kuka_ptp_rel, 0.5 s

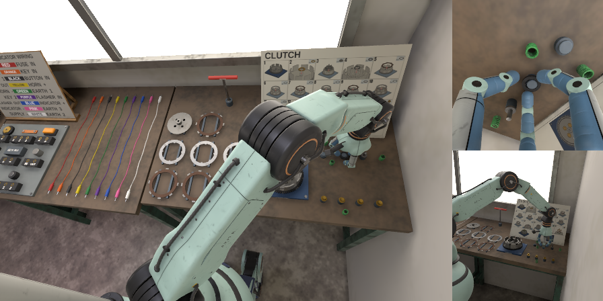R joints 42 48 74 8 51 -53, 429 -415 21, 0 0 -100, 100 10 0, 29, tips 0 -22 147, 20 12 147, -20 11 147. Torso joints 236. Base. Camera 21 -212 810, 45 23 -87, 15 -97 -18

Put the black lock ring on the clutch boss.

GRIP(21.4)
SET_thumb({thumb_x 0.0, thumb_y 7.8, thumb_z 0.0})
SET_index({index_x 0.2, index_y 0.6, index_z -0.9})
SET_middle({middle_x -0.2, middle_y 0.7, middle_z -0.9})
